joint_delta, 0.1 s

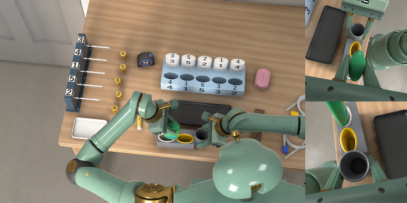R joints 72 20 -90 102 81 -61 -167, 418 74 54, 4 55 -83, 100 -8 0, 49. L joints 47 53 -39 118 -124 102 -75, 419 180 153, -4 -51 -86, -100 8 0, 27. Torso joints 287. Camera -230 206 1711, 43 3 -90, 1 -100 -3

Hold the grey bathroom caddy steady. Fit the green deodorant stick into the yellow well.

R500500500499501500500490 L512451486514457518541490
